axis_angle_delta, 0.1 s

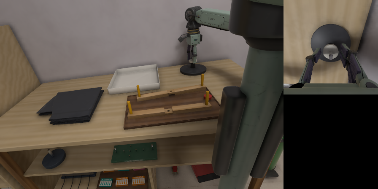R 857 132 79, 0 0 -100, 98 20 0, 60. Base. Camera -95 243 417, 84 21 -51, 16 -98 -15

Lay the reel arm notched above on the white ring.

position: -0.1 0.0 0.8
base: 0.0 0.0 0.0
